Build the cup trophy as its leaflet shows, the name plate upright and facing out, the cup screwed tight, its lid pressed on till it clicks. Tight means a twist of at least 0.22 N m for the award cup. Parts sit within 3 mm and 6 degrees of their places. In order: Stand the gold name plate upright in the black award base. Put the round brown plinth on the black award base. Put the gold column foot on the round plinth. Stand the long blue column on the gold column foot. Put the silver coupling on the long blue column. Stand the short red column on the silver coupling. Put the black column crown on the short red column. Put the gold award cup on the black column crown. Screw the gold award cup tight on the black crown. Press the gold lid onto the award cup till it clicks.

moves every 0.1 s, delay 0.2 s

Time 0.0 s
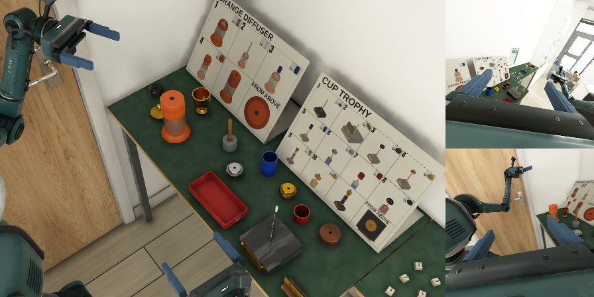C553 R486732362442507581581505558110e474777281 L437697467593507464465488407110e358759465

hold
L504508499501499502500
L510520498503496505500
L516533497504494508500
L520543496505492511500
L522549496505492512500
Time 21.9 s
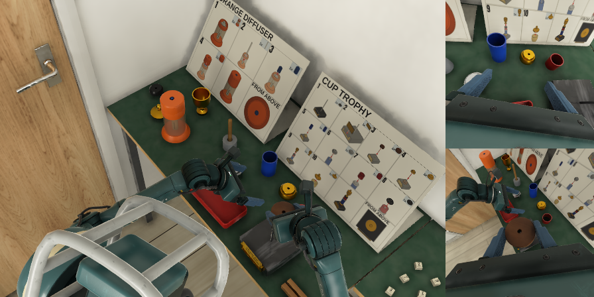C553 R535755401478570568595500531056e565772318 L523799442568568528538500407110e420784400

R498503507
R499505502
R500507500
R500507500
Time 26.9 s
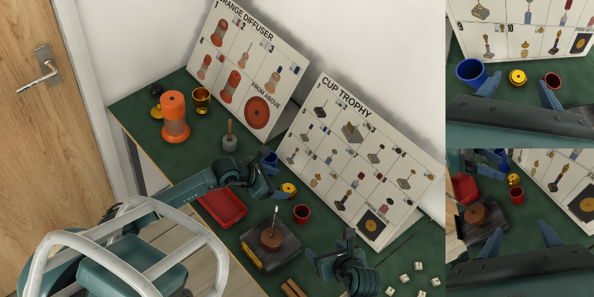C553 R565799396479568570595499530071e568783286 L545802446573564523531500405074e438782401

L513519504
L512518504
L510515504
L506509502
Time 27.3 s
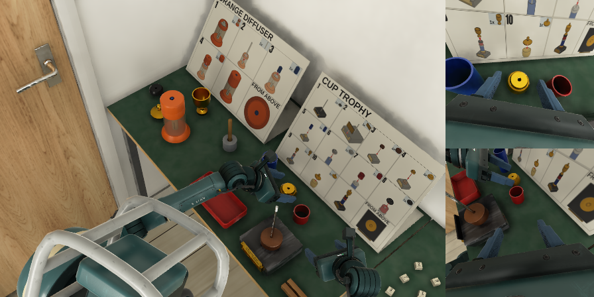C553 R565799396479568570595499530071e568783286 L551812448573564523530500405074e444781400

hold
hold
L500500500500499500460
L500500500500499501460
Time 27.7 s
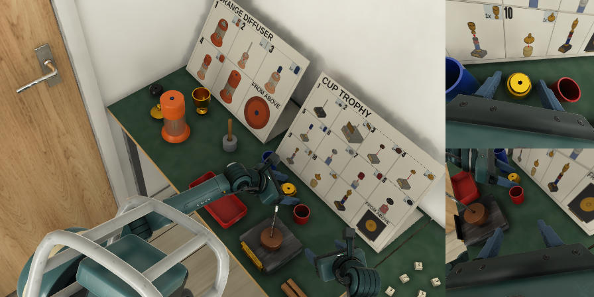C553 R565799396479568570595499530071e568783286 L552814448573564523531500405074e446781400

L500500500500500500460
L500500500500500500460
L499501500500500500460
L500501500500500500490
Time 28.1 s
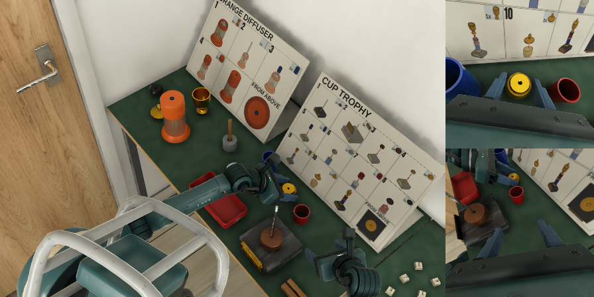C553 R565799396479568570595499530071e568783286 L552814448573564524531500405052e446781399

L500501500500500500490
L500501500500500500490
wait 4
L500488500
L499474499
L496466495500501500500
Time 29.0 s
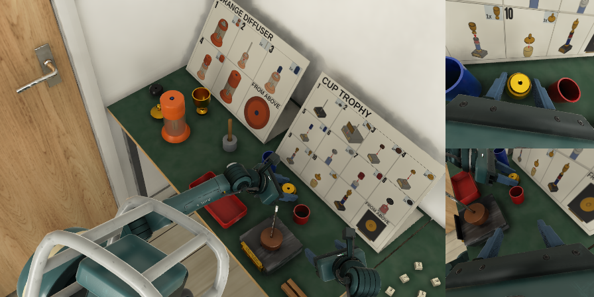C553 R565799396479568570595499530071e568783286 L552814448573564524531500405052e446781399

L490466489500502500500
L483464481500504500500
L477463474500505500500e477503503
L474462470500506500500e477502503
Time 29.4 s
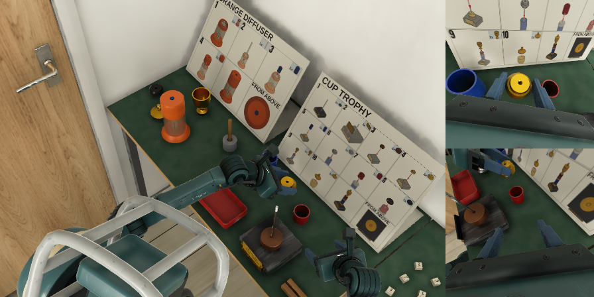C553 R565799396478568570595499530071e568783286 L548797444573564522528500404052e441780403

L473462469500506500500
L473462468499506500500
L473461467499507500500
L473462467500509501500
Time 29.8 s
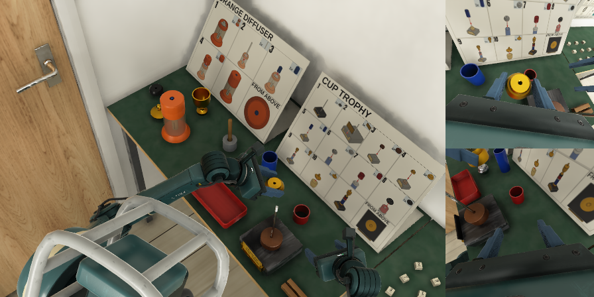C553 R565799396478568570595499530071e568783286 L536781431575564516521500402052e431780404

L473463466500510501500
L476464463500510500500
L481466461499511500500
L488471465499510500500e506493506
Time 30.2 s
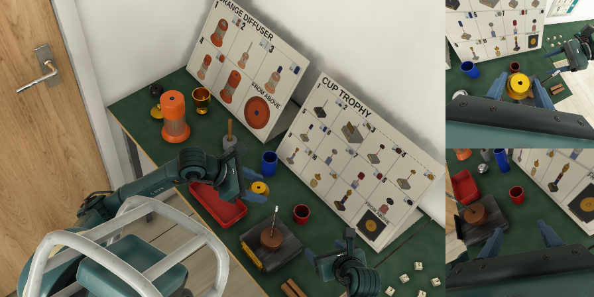C553 R565799396479568570595499530071e568783286 L526767418576564508510501400052e425777407

L495478473500507500500
L499488484500504500500
L500496494
hold
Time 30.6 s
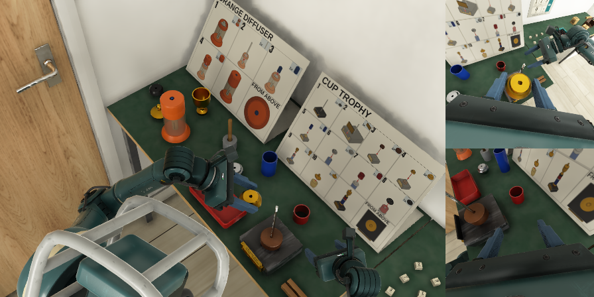C553 R565799396479568570595499530071e568783286 L521755404576564498497501400052e427773410

hold
L513500500
L526501499
L532501499
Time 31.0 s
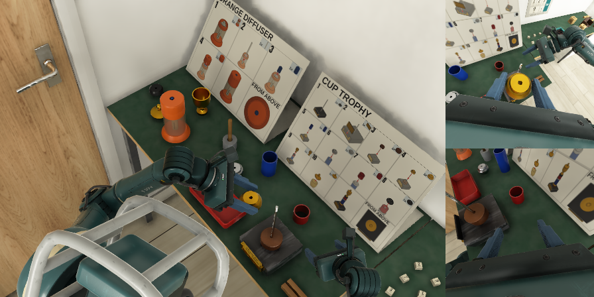C553 R565799396479568570595499530071e568783286 L523755404576564498497500400052e429773410

L531501499
L523501499
L514501499
L506503500
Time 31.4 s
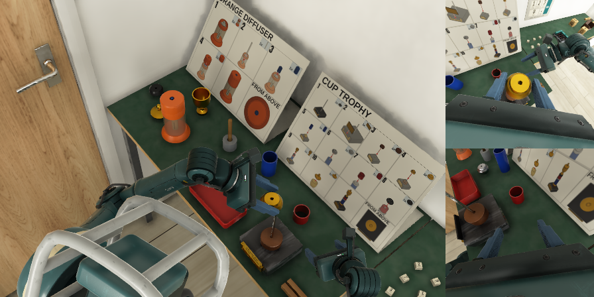C553 R565799396479568570595499530071e568783286 L536756404576565498497500400052e439772410

L502505500
L500507500
L500507500
L500507500
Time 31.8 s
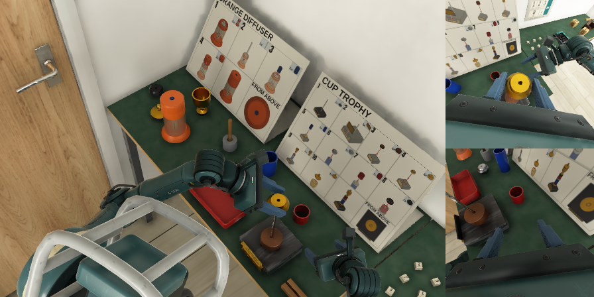C553 R565799396479568570595499530071e568783286 L538758403577564498497500400052e440773409

L500506500
L500505500
hold
hold
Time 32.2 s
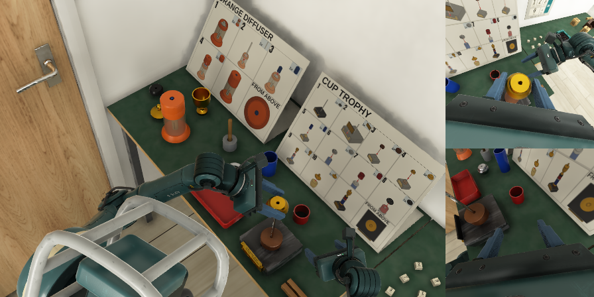C553 R565799396479568570595499530071e568783286 L537760403576564498497500400052e439774409

hold
L500513500
L500527500
L500539501e484519485
L500545501
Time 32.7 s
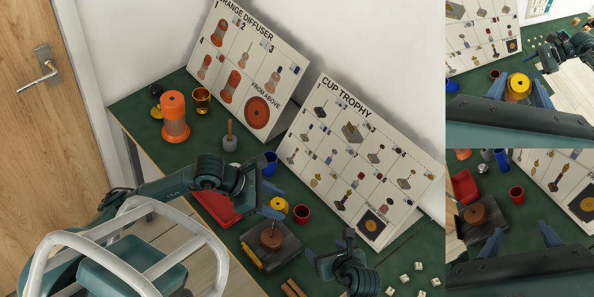C553 R565799396479568570595499530071e568783286 L537764403576565498497500400052e436776407

L500548500
L500547500
L500542500
L500535500
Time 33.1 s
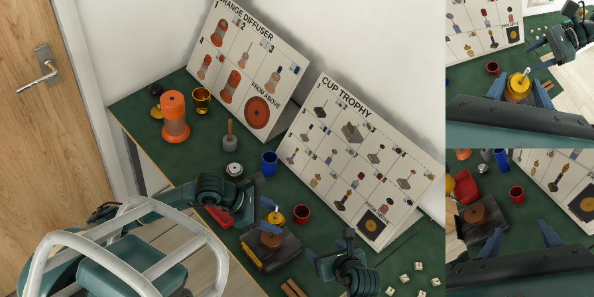C553 R565799396479568570595499530071e568783286 L537784403576564498497500400052e428784400

L500525500
L500516500
L500507500
hold
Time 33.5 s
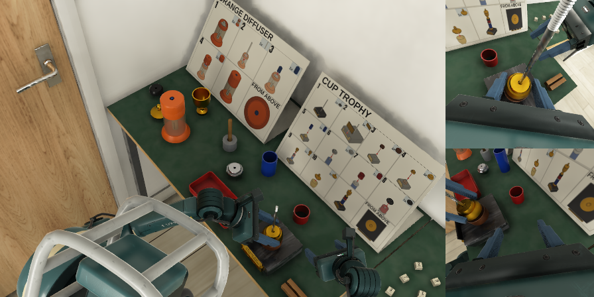C553 R565799396479568570595499530071e568783286 L537796403577564498497500400052e425787397

hold
L500501500500500500515
L500500500
hold
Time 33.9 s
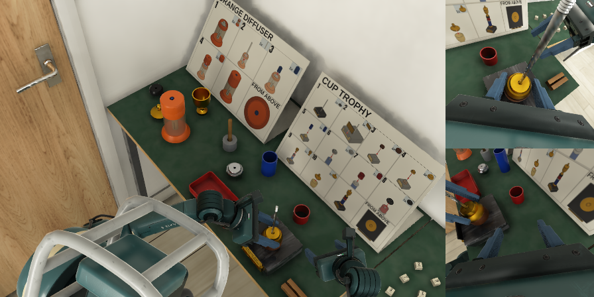C553 R565799396479568570595499530071e568783286 L537798403577564498497500400053e425787396

hold
hold
hold
hold
L488493500
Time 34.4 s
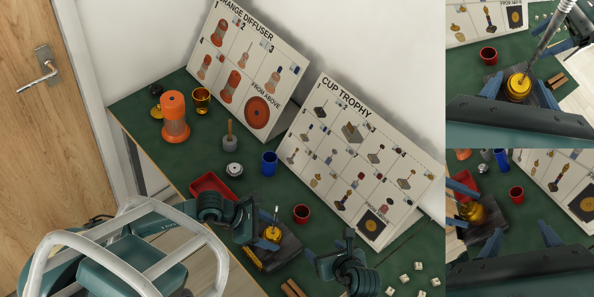C553 R565799396479568570595499530071e568783286 L537798403577564498497500400067e425787396

L476486501
L472485504
L475487509500499501500
L480490516500497501500
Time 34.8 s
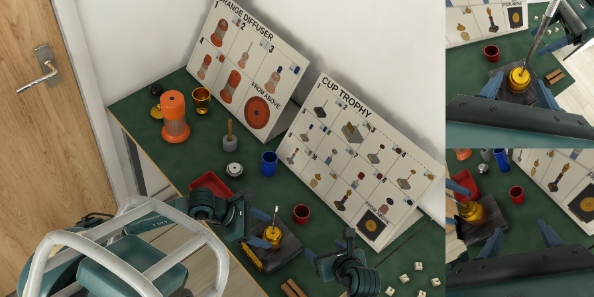C553 R565799396479568570595499530071e568783286 L529793404577564498497500400067e418785398

L485492524500496501500
L490494535500495502500
L495496546500493502500
L502499552499492502500e511493510
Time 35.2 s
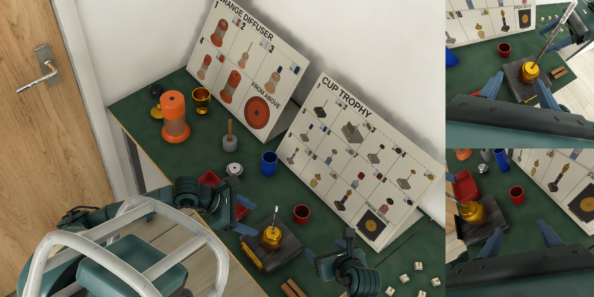C553 R565799396479568570595499530071e568783286 L522789415575566502503500400067e412781401

L507502555500492502500e519494510
L510505556500491502500
L511506557500490502500
L512507556500490501500
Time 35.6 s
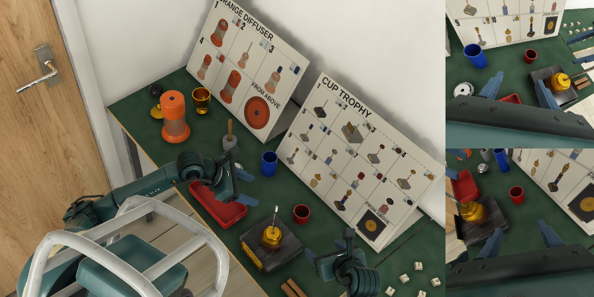C553 R565799396479568570595499530071e568783286 L525790438573568511515500401067e419778406

L512508554500490501500
L510507545500492501500
L508505534501494501500
L504503519
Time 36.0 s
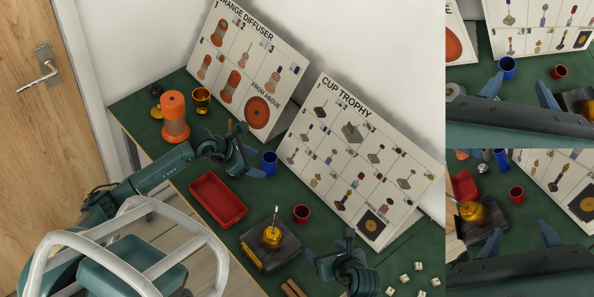C553 R565799396479568570595499530071e568783286 L530793460569569520528499404067e430773410

hold
L500501500500499500500
hold
hold
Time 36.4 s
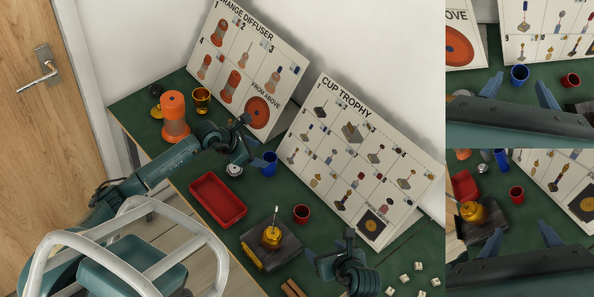C553 R565799396479568570595499530071e568783286 L531794465568570522531500405067e433772411

L506507501
L511515503
L514519504
L514519504
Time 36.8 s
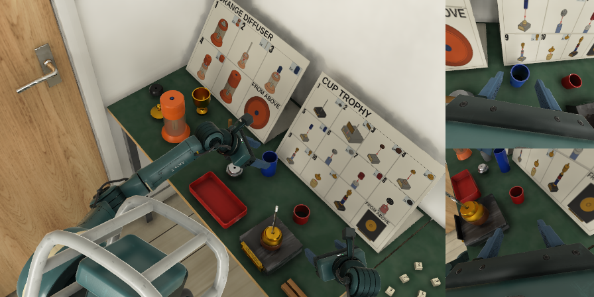C553 R565799396479568570595499530071e568783286 L533797466568570522531500405067e435772410

L513517504
L511515503
L506509502
L502503501
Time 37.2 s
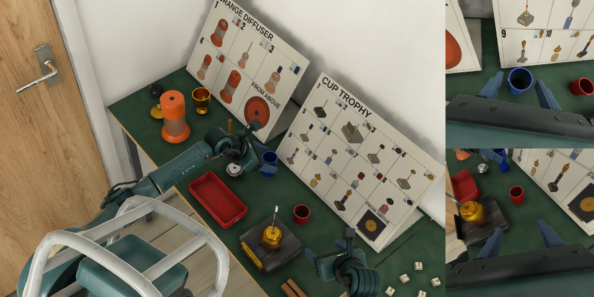C553 R565799396479568570595499530071e568783286 L539805467568570522531500405067e442772409

hold
L500500500500500500460
L500500500500500500460
L500500500500500500460
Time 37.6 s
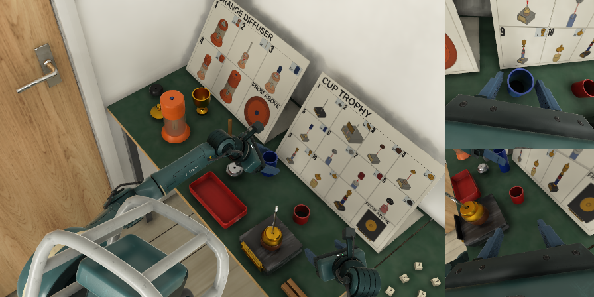C553 R565799396479568570595499530071e568783286 L539806467568570522531500405061e442772409

L500499500500500500460
L500500500500500500460
L500500500500500500490
L500500500500500500490
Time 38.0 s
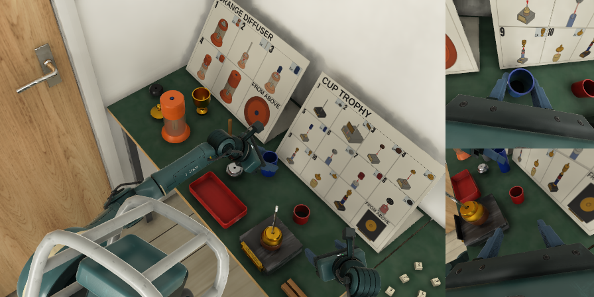C553 R565799396479568570595499530071e568783286 L539805467568570522531500405044e442772409

L500500500500500500490
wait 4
L500487500
L499475498
L497470493500501500500
L495472486500502500500e491501502
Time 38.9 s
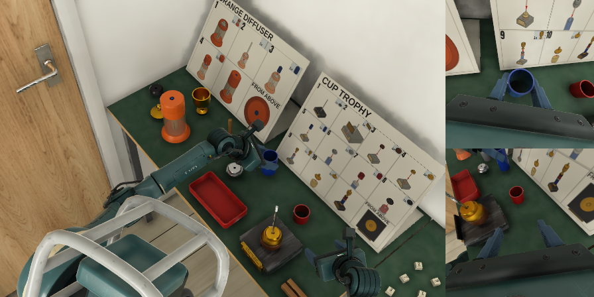C553 R565799396479568570595499530071e568783286 L539800467568569522531500405044e442771410

L492472476500504500500
L488471466500506500500
L486469460500507500500
L485469457499507500500
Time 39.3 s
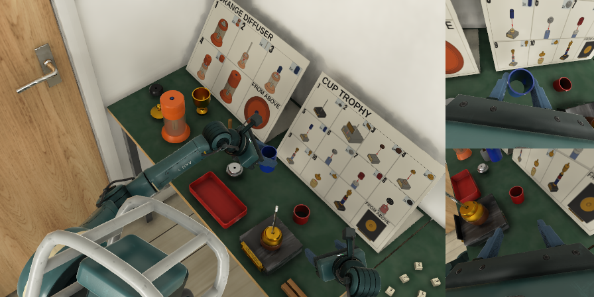C553 R565799396478568570595499530071e568784286 L536788457570569519526501403044e435772411

L485468456499507500500
L485468457500507500500
L485467456500508500500
L485467455499508501500e494496502
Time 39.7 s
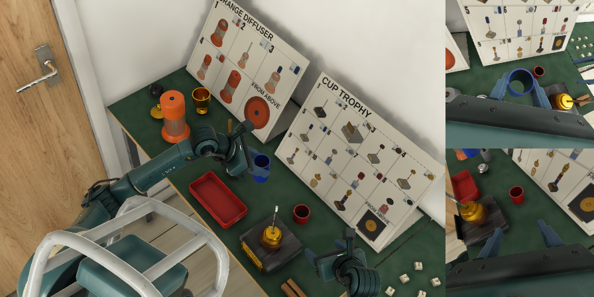C553 R565799396478568570595499530071e568784286 L529774439571569512517501401044e427771412

L485467456499507501500
L485467456499507500500
L485467456500507500500
L486469458500507500500
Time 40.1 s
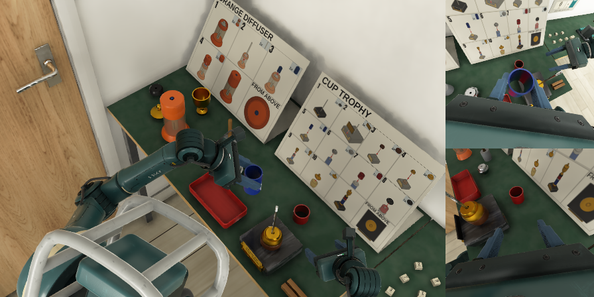C553 R565799396479568570595499530071e568783286 L522759420572569505506500400044e425769413

L488473465500506500500
L491480473499505500500
L495489485
L499496495
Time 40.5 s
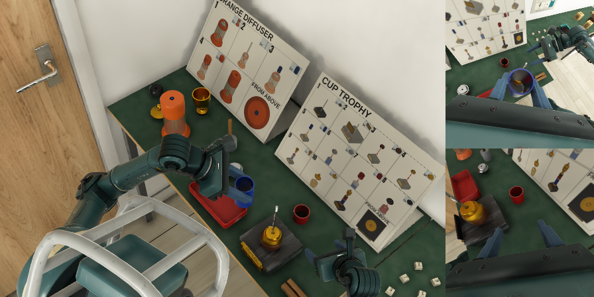C553 R565799396479568570595499530071e568783286 L517748405572569499498501400044e427765416

L500499500500501500500
hold
L500500500
L503500500
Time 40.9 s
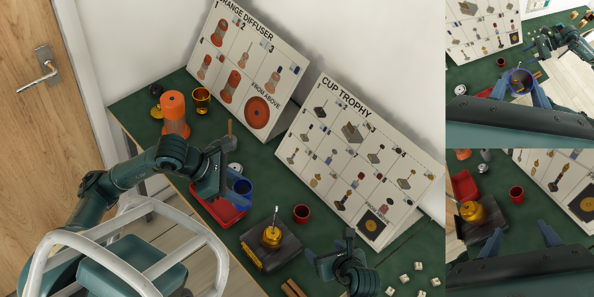C553 R565799396479568570595499530071e568783286 L516747404572569498496500400044e427764416

L513500499
L525500499
L537501499
L541501499e536497497
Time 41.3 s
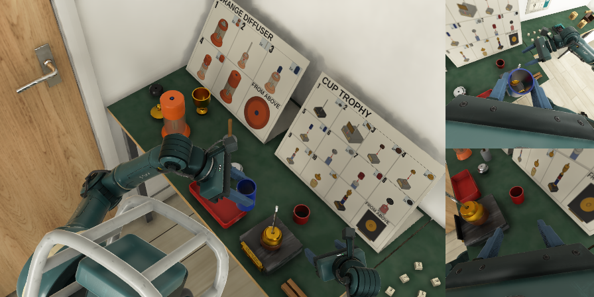C553 R565799396479568570595499530071e568783286 L522747404572570497496500400044e432764416

L534502499
L523505499
L512513500
L505522501
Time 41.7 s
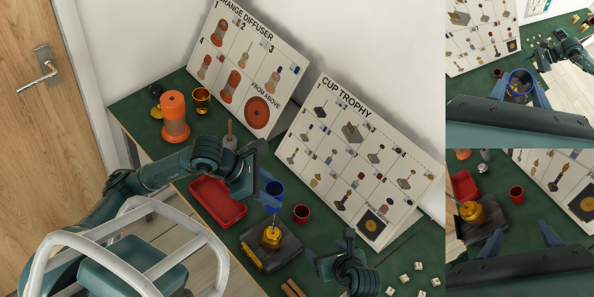C553 R565799396479568570595499530071e568784286 L535748403572570497496500400044e442763415

L501535500
L500545500
L500551500
L500550500
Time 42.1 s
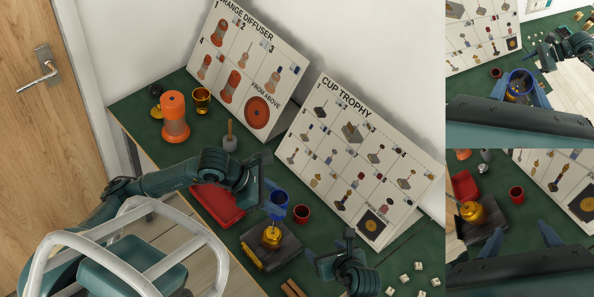C553 R565799396479568570595499530071e568783286 L537763403572569498496500400044e438770412

L500543500
L500533501e489515487
L500522500
L500514500
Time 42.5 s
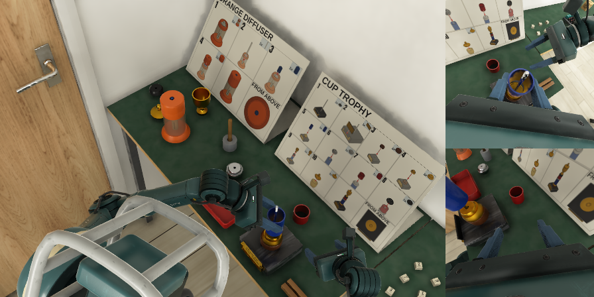C553 R565799396479568570595499530071e568783286 L537780403572569498496500400044e432777407

L499510500
L500508500
hold
L500504500
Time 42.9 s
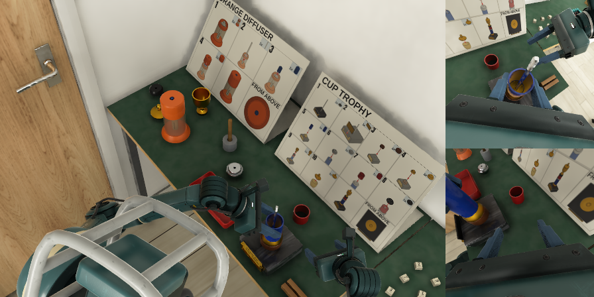C553 R565799396479568570595499530071e568783286 L537785403572569498496500400044e430780404

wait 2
L500502500500500501515
L500501500
L501497500
hold
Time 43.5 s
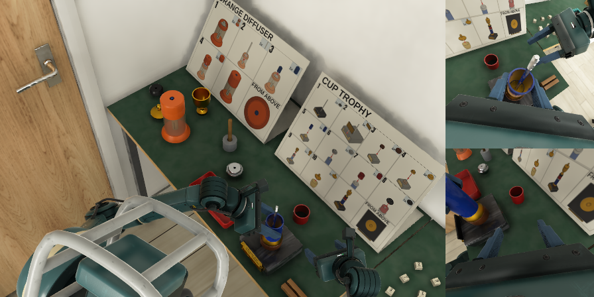C553 R565799396479568570595499530071e568783286 L537786403572570497496500400054e430780404

hold
hold
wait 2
L488494500
L477488501500500500513
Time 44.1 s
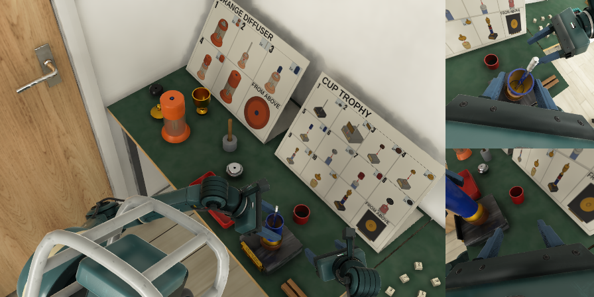C553 R565799396479568570595499530071e568783286 L537785403572570498496500400059e430780404

L474487504500499500500
L477491507500498500500
L481499516500496501500
L485506526500494501500
